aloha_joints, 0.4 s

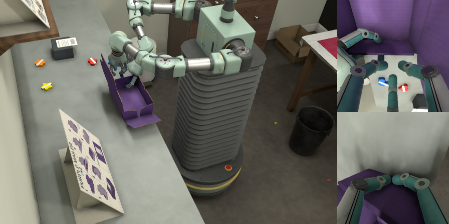R joints 89 33 -112 122 -163 87 104, 513 -123 884, 53 3 -85, -76 47 -46, 8, tips 0 -13 145, 9 2 143, -13 7 145. L joints 89 -4 -85 60 -120 100 66, 558 -126 981, 1 -21 -98, 84 54 -11, 23, tips 0 20 147, 17 -10 146, -17 -10 146. Torso joints 377. Base. Camera 933 1374 2269, -29 -63 -72, -93 36 6
[1.551, -0.072, -1.477, 1.051, -2.092, 1.741, 1.160, 0.17, 0.000, 0.020, 0.147, 0.017, -0.010, 0.146, -0.017, -0.010, 0.146, 1.550, 0.570, -1.961, 2.128, -2.842, 1.525, 1.815, 0.06, 0.000, -0.013, 0.145, 0.009, 0.002, 0.143, -0.013, 0.007, 0.145, 0.377, 0.000, 0.000, 0.000]

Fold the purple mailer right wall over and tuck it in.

[1.515, -0.069, -1.487, 1.056, -2.104, 1.711, 1.164, 0.17, 0.000, 0.020, 0.147, 0.017, -0.010, 0.146, -0.018, -0.010, 0.146, 1.549, 0.570, -1.961, 2.125, -2.841, 1.522, 1.813, 0.00, 0.000, -0.008, 0.143, 0.003, 0.002, 0.141, -0.005, 0.002, 0.141, 0.377, 0.000, 0.000, 0.000]
